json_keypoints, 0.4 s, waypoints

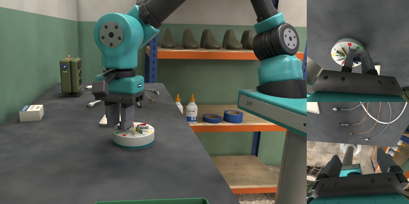R 532 -283 1078, 0 0 -100, 0 -100 0, 94. L 715 75 850, 0 0 -100, 72 -70 0, 24. Camera 843 623 1046, -34 -90 -26, -94 35 2
{"right": {"points": [532.4, -282.7, 1197.9, 532.4, -225.7, 1077.9, 532.4, -339.7, 1077.9]}, "left": {"points": [715.1, 74.4, 969.8, 730.9, 59.7, 849.7, 699.5, 90.1, 849.8]}}

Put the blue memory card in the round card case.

{"left": {"points": [715.1, 74.3, 969.8, 733.4, 57.2, 849.7, 696.9, 92.5, 849.8]}}
